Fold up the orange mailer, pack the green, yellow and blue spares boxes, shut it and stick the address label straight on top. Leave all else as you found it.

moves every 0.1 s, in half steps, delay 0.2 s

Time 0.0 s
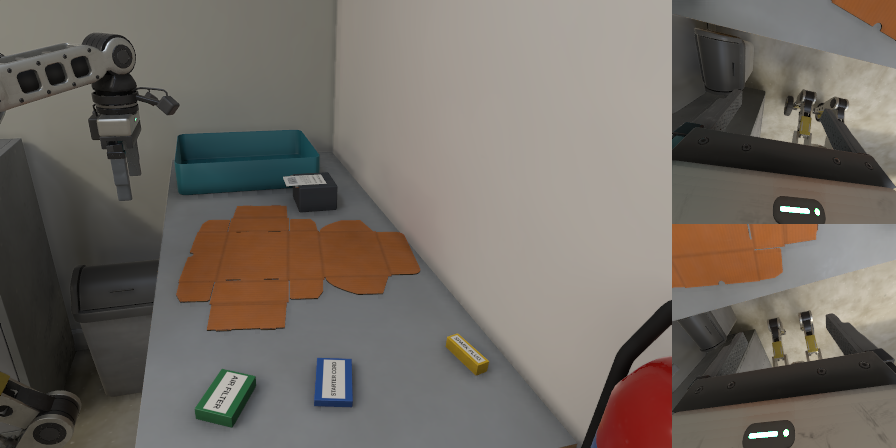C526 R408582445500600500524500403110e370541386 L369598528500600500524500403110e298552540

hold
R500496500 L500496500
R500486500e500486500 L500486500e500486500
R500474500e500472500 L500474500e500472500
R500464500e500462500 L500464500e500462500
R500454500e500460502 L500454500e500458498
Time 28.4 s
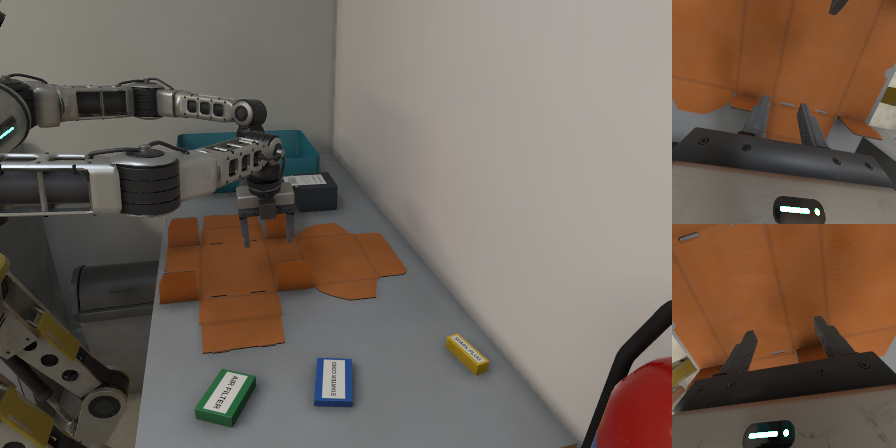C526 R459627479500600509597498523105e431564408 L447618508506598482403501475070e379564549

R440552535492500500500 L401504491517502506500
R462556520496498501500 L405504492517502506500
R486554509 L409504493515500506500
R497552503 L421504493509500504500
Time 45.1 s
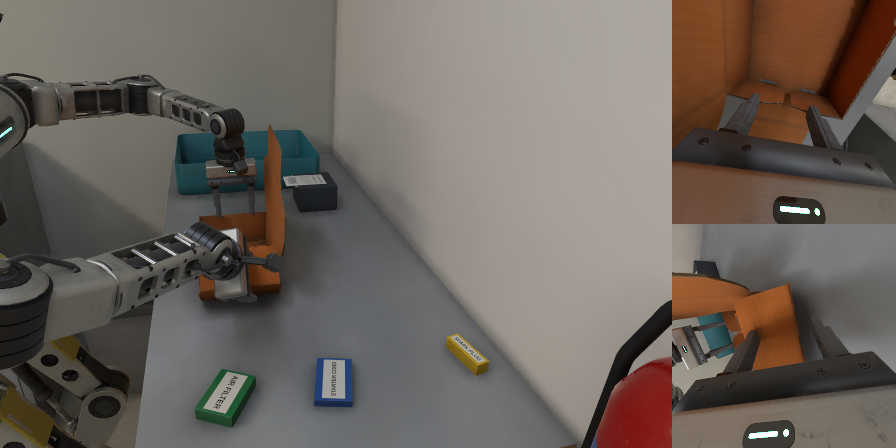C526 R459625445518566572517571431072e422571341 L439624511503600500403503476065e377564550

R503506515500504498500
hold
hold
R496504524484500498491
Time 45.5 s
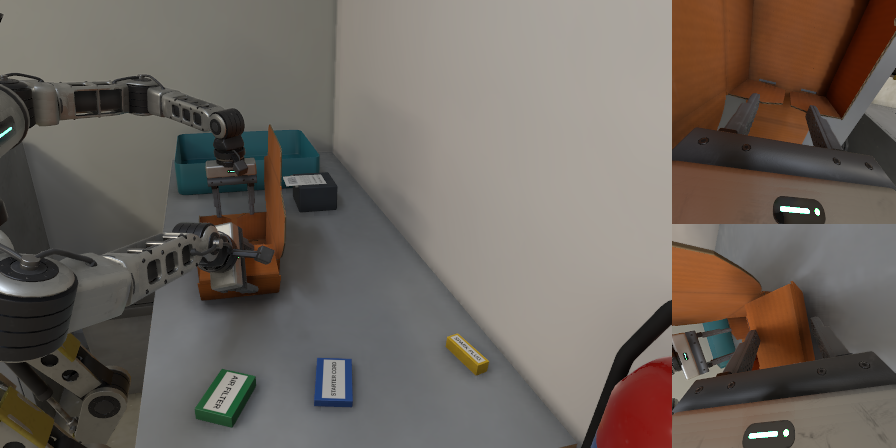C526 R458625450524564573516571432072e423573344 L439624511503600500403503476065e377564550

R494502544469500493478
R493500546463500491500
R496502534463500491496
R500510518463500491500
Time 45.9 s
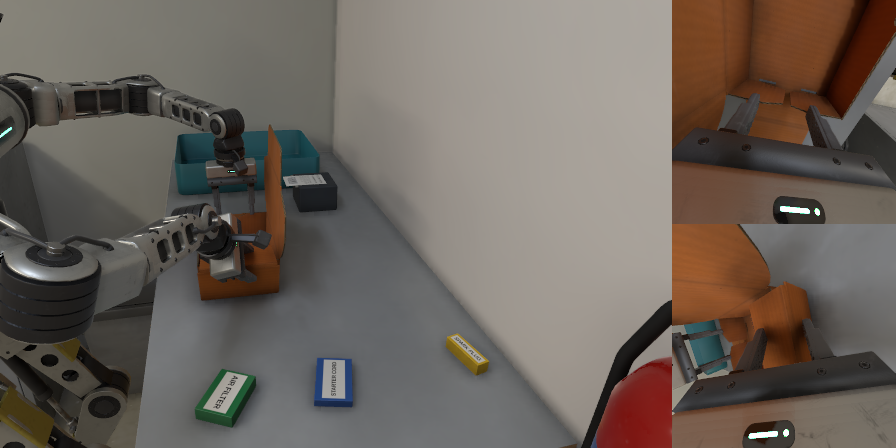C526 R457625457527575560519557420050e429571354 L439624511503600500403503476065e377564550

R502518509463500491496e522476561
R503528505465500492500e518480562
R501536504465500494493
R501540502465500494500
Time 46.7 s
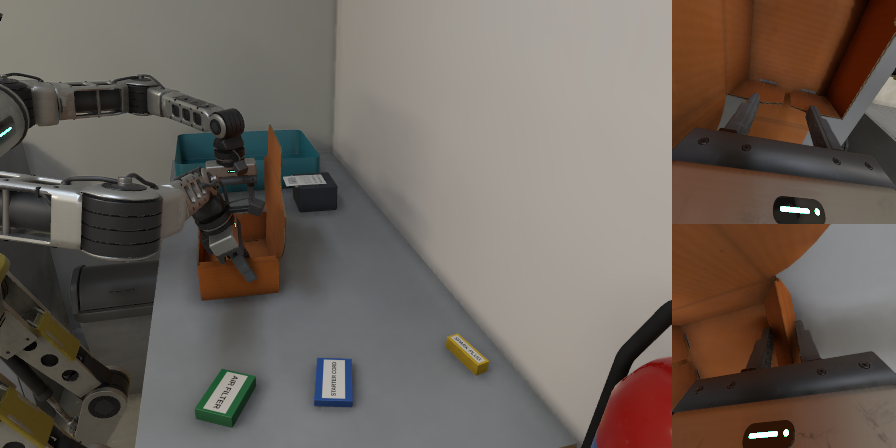C526 R457633457539591514523506403030e435565380 L439624511503600500403503476065e377564550

R501526496496498501490
R502528492500498502490
R501528494500500502490
hold
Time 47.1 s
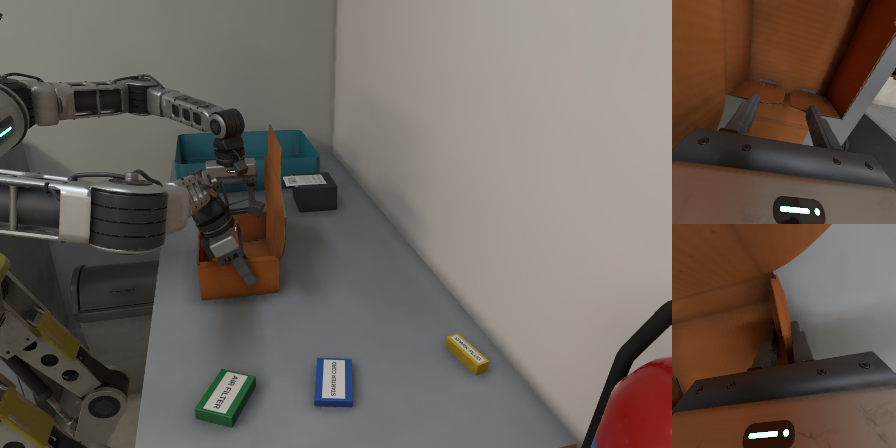C526 R457635456541591510523500403019e435566382 L439624511503600500403503476065e377564550

R500520500
R500520502499500504500
hold
hold
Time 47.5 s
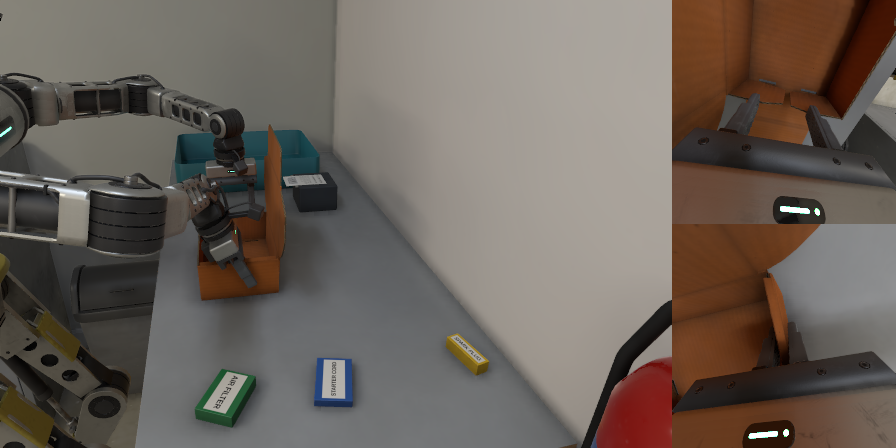C526 R457636455541591510523500403012e435567381 L439624511503600500403503476065e377564550

R500516502499500504497
R500516502500500502497
hold
hold
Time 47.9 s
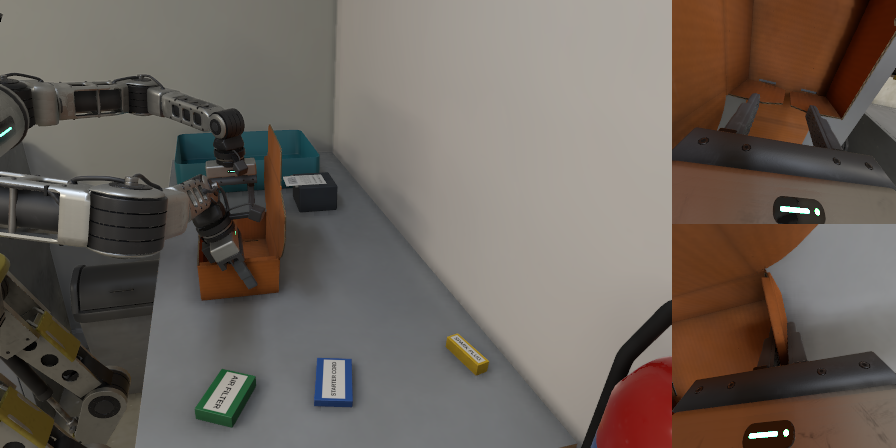C526 R457637455541591510523500403010e435567381 L439624511503600500403503476065e377564550

R499514504499500504497
hold
hold
hold
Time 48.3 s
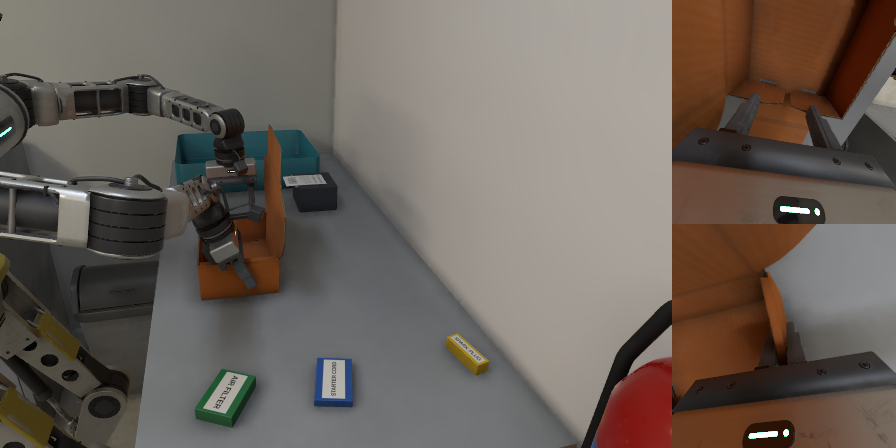C526 R457637455541591510523500403008e435567381 L439624511503600500403503476065e377564550

R499514504499500504507
hold
hold
hold
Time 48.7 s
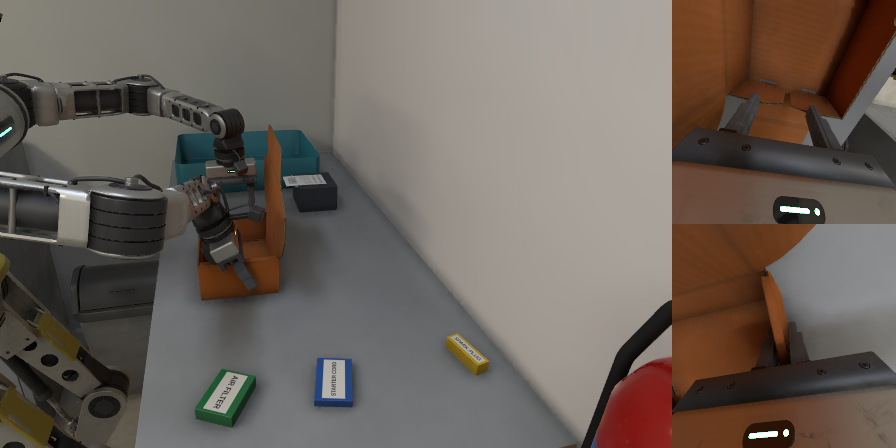C526 R457638456540591510524500403015e435567381 L439624511503600500403503476065e377564550

hold
R504502501500500500495
hold
hold
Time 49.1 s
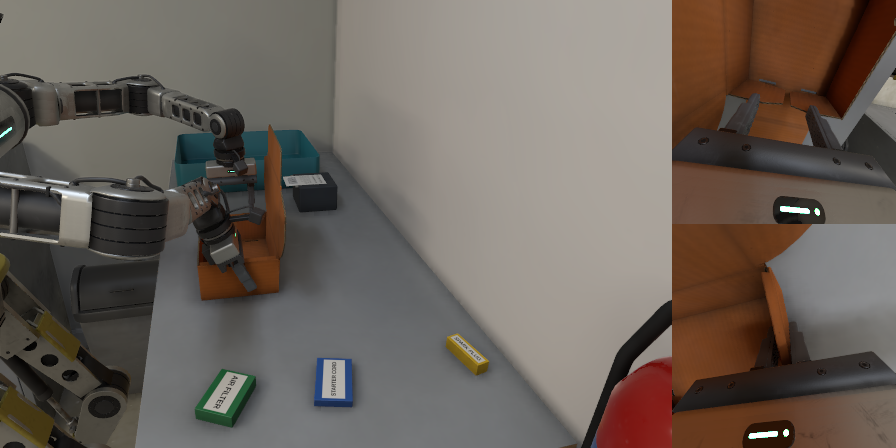C526 R457638455539591510523500403012e435567381 L439624511503600500403503476065e377564550

hold
hold
hold
R501508502
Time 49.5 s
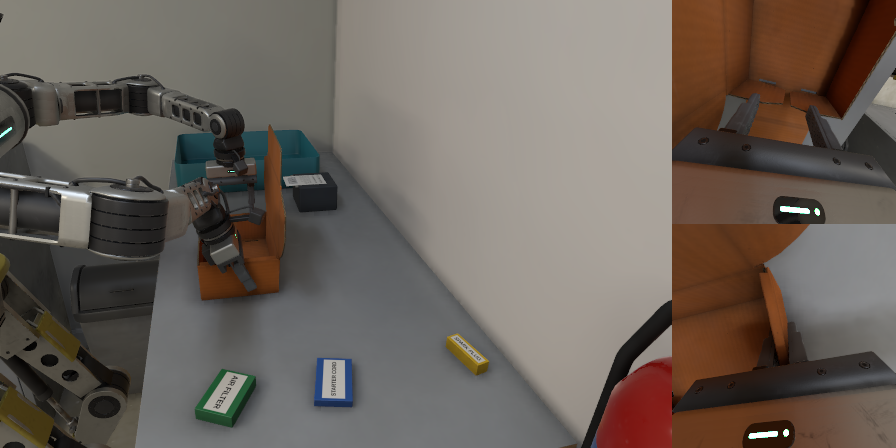C526 R457638455540591510523500403011e435567381 L439624511503600500403503476065e377564550

R501514502
R501520502
R501528502
R501530502e499508504
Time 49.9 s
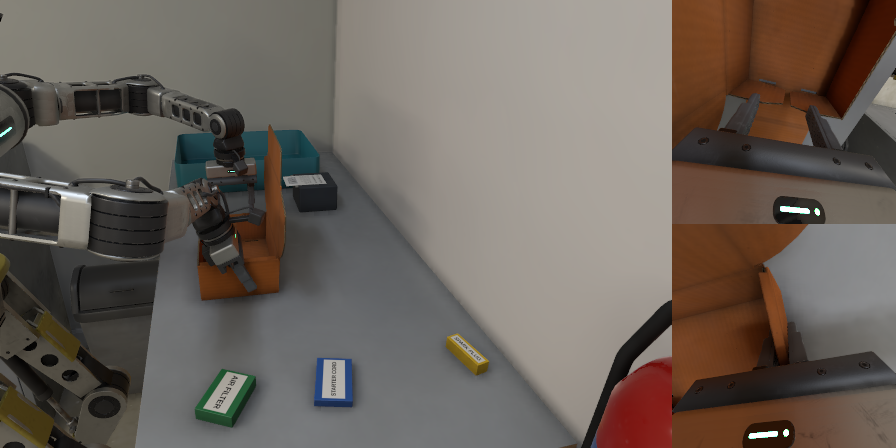C526 R457639455540591510523500403011e435568381 L439624511503600500403503476065e377564550

R501538502e499512506
R501544502e498516508
R501548502e497522505
R501548502
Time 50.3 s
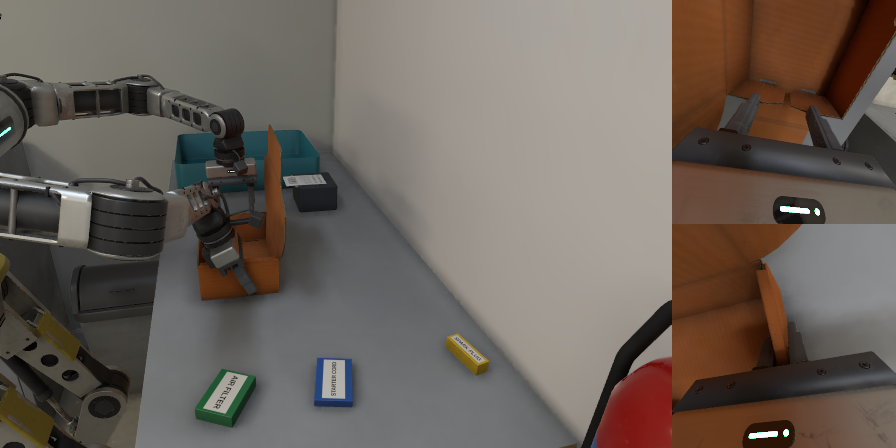C526 R457640455540591509523500403012e435568382 L439624511503600500403503476065e378564550

hold
hold
R503550503
R503552503
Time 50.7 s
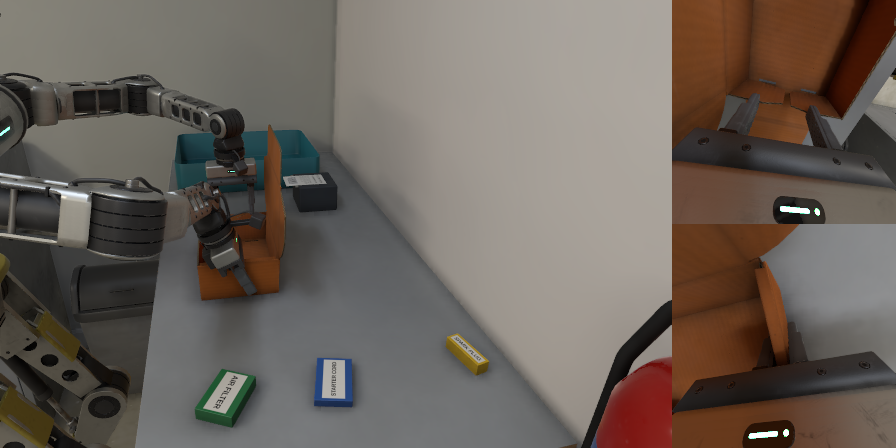C526 R457640455539592509523500403012e435568382 L439624511503600500403503476065e378564550

hold
R503552503
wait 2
R503550503500500498496
hold
R503548503
R503546503
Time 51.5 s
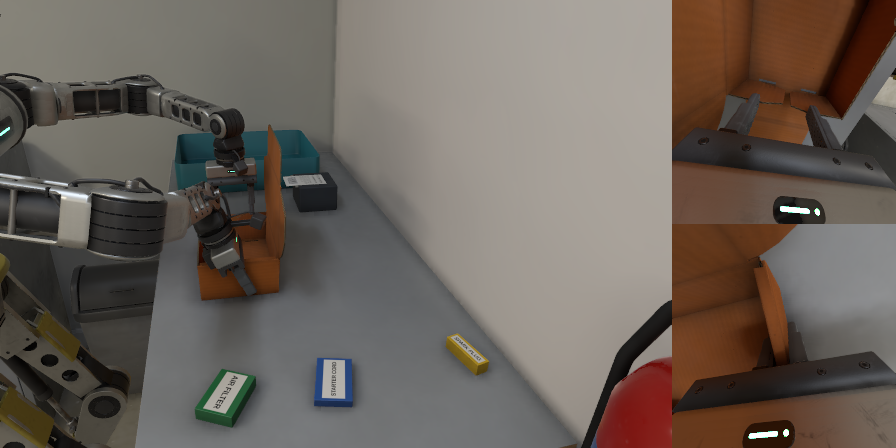C526 R457641455538592509523500403011e435568382 L439624511503600500403503476065e378564550

hold
hold
R503546503501498496495
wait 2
R503546505501498496504
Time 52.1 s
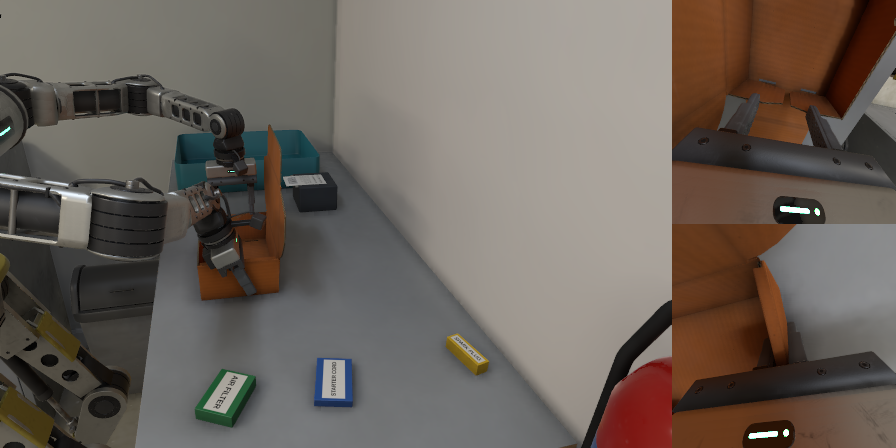C526 R457641455538592509522500402010e435568382 L439624511503600500403503476065e378564550

hold
hold
hold
hold
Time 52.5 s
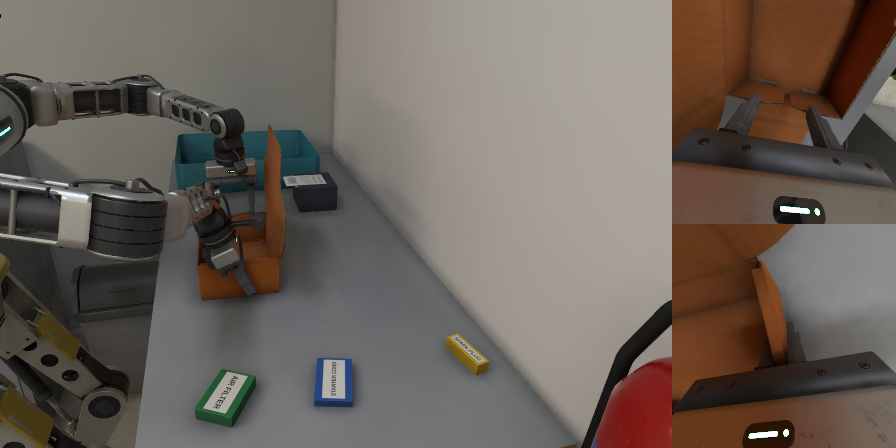C526 R457641455538592508522500403009e435568382 L439624511503600500403503476066e378564550

hold
R503550505
R503552505
hold
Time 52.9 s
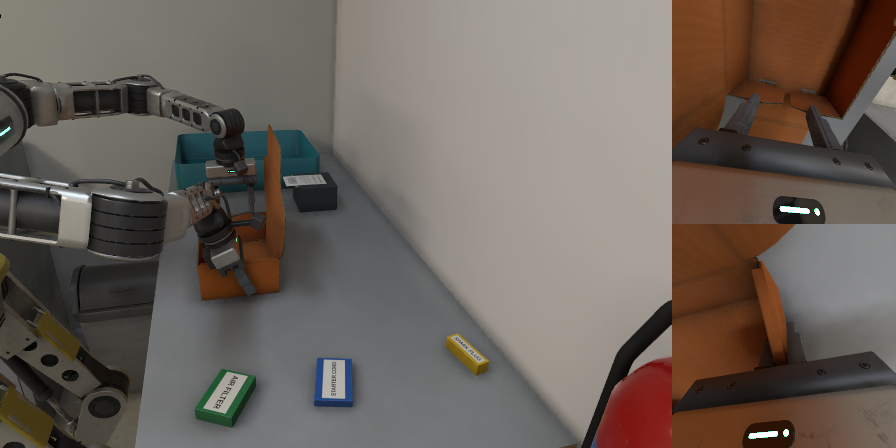C526 R457641455538592508522500403009e435568382 L439624511503600500403503476066e378564550

hold
R505506503500500502500
hold
hold
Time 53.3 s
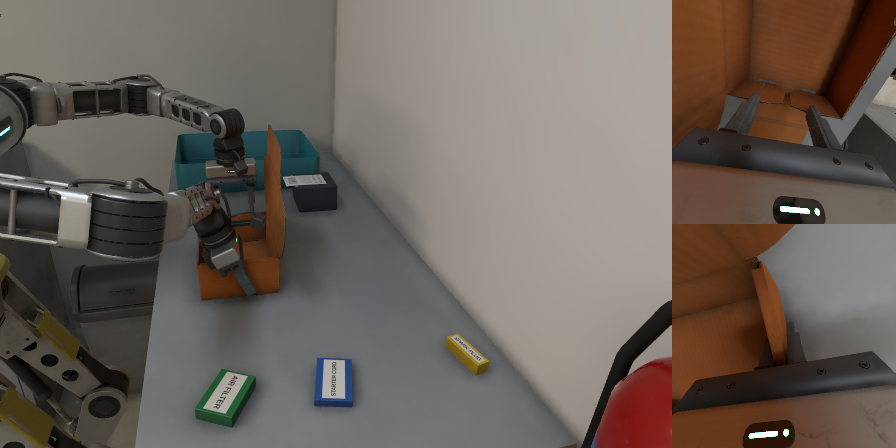C526 R457641455538592508522500403009e435568382 L439624511502600500403502476065e378564550

hold
hold
R503502503500500500500
hold
hold
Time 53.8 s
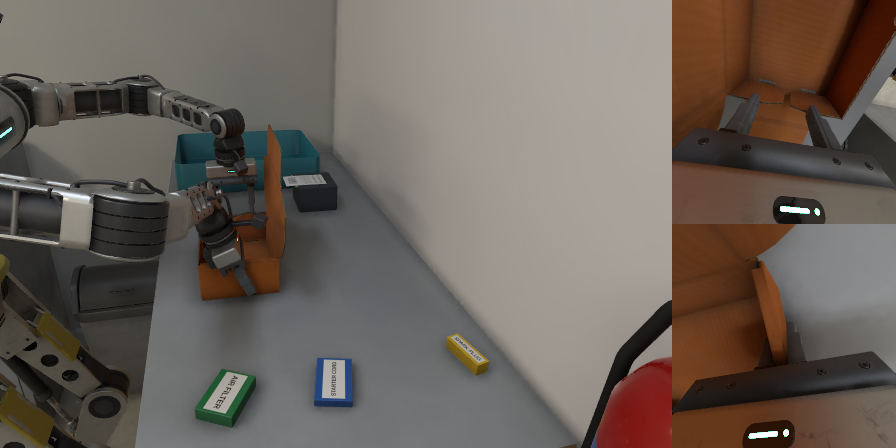C526 R457641455537593508523500403009e435568382 L439624511502600500403502476065e377564550

hold
R502502500
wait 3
R501504502500500500510
hold
hold
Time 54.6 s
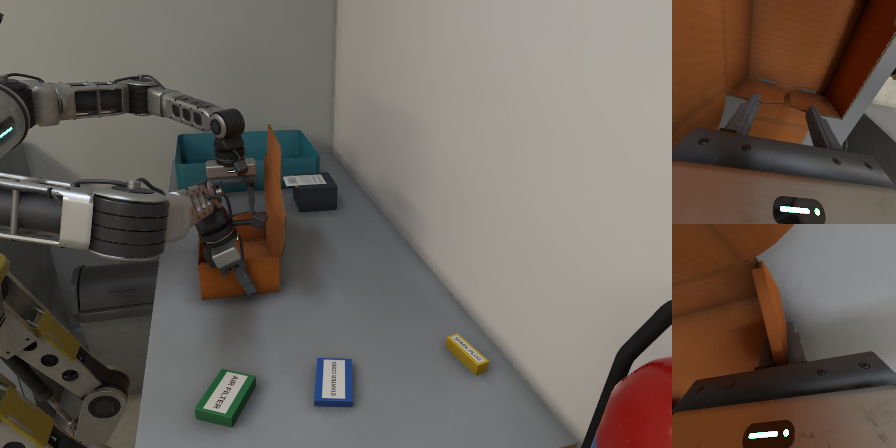C526 R457640455537593508523500403009e435568382 L439624511502600500403502476065e377564550

R502506500
hold
R502506500498500500491
hold
R502506500500500500500
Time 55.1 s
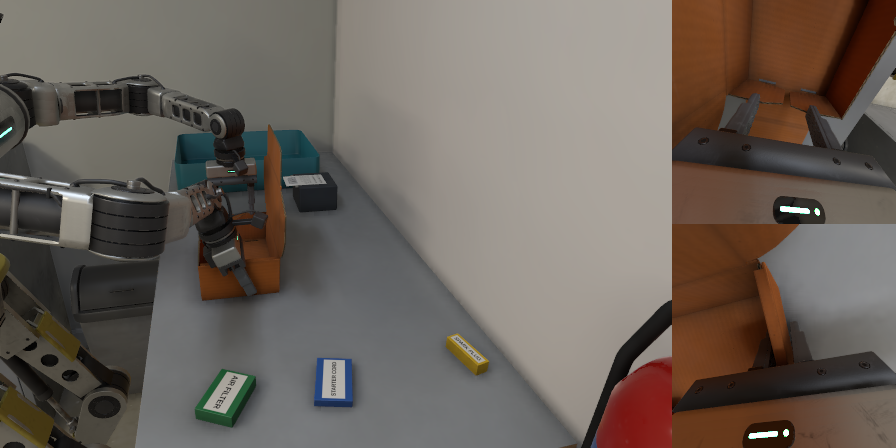C526 R457640455537593509523500403019e435568382 L439624511503600500403502476065e377564550

R502506500500500500497
hold
R502506500500500500495
hold
